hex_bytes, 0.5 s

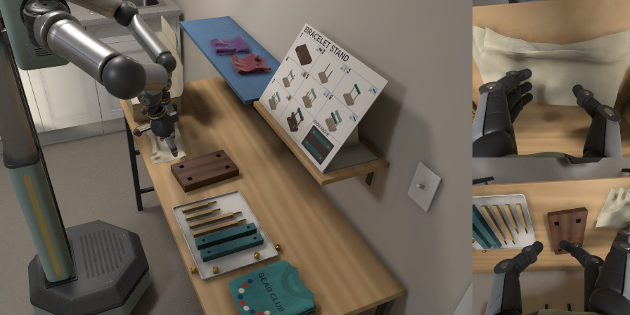R -189 907 1204, 24 97 10, -41 1 91, 26, tips 0 -23 145, 23 102 130, 0 21 146, -23 103 129. L -262 1066 1535, 1 100 0, -25 0 97, 68, tips 0 46 145, 23 -39 147, 0 -40 146, -23 -39 147. Base. Camera 1113, 2 61 79, 100 -3 0

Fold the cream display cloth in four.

800800800800800800CAB8008008008008008008008008008008008007FA7FB88E7FB80B7E497B8007787F080083A7F480083A7F080083A7F4800800800
